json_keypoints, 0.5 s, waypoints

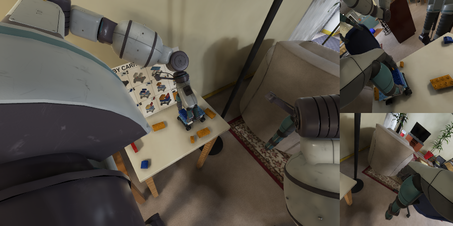R 596 73 1000, 0 0 -100, 100 0 0, 119, tips 21 -14 152, 30 130 154, 6 130 155. L 441 407 850, 1 1 -100, -3 100 1, 58, tips 22 -19 153, 30 -96 155, 6 -97 154. Base. Head 58 53. Camera 142 63 1457, 31 51 -80, 85 -52 0
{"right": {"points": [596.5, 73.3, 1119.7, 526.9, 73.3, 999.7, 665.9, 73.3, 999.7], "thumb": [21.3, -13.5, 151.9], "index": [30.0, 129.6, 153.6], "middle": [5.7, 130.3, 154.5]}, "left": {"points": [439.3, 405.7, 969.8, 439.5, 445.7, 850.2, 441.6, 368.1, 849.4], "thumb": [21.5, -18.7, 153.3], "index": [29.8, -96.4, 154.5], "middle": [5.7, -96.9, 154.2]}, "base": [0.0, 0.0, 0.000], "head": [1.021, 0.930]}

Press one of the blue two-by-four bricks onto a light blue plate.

{"right": {"points": [596.6, 73.4, 1119.5, 527.0, 73.4, 999.5, 666.0, 73.3, 999.4], "index": [30.0, 129.5, 153.6], "middle": [5.7, 130.2, 154.5]}, "left": {"points": [439.2, 405.9, 955.7, 439.6, 438.6, 836.0, 441.3, 375.8, 835.4], "thumb": [23.5, -47.7, 148.0], "index": [29.6, -77.9, 151.5], "middle": [5.8, -86.5, 152.1]}, "base": [0.1, 0.0, 0.000]}
